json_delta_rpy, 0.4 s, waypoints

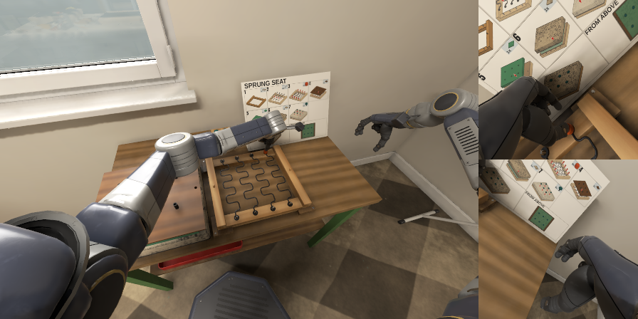R 652 -354 172, 0 0 -100, 90 43 0, 72, tips 15 3 125, 23 90 126, 6 91 126, -10 40 66, -21 39 60. L 672 3 55, 0 -1 -100, -97 -24 1, 12, tips 14 -28 124, 15 -67 125, 7 -43 74, -10 -40 66, -21 -39 60. Base. Head 11 50. Camera 103 14 611, 63 13 -76, 19 -98 0

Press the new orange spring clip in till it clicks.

{"right": {"position": {"x": 4.0, "y": 0.0, "z": -2.1}, "rotation": {"roll": 0.0, "pitch": 0.2, "yaw": 0.0}, "grip": 0.76, "thumb": {"thumb_x": 0.1, "thumb_y": -0.3, "thumb_z": 0.0}, "index": {"index_x": 0.0, "index_y": -0.4, "index_z": 0.0}, "middle": {"middle_x": 0.0, "middle_y": 0.2, "middle_z": 0.0}, "ring": {"ring_x": -0.1, "ring_y": 0.1, "ring_z": -0.6}, "little": {"little_x": 0.4, "little_y": 0.1, "little_z": 0.0}}, "left": {"position": {"x": -4.4, "y": 1.4, "z": 5.8}, "rotation": {"roll": 0.8, "pitch": -0.2, "yaw": 0.5}, "grip": 0.16, "thumb": {"thumb_x": 3.1, "thumb_y": 2.7, "thumb_z": 1.9}, "index": {"index_x": -0.1, "index_y": 0.3, "index_z": -0.1}, "middle": {"middle_x": -0.8, "middle_y": 0.1, "middle_z": -0.3}, "ring": {"ring_x": 0.0, "ring_y": 0.0, "ring_z": 0.2}, "little": {"little_x": 0.5, "little_y": -0.3, "little_z": 0.1}}, "base": {"forward": 0.1, "left": 0.0, "turn_left": 0.0}}
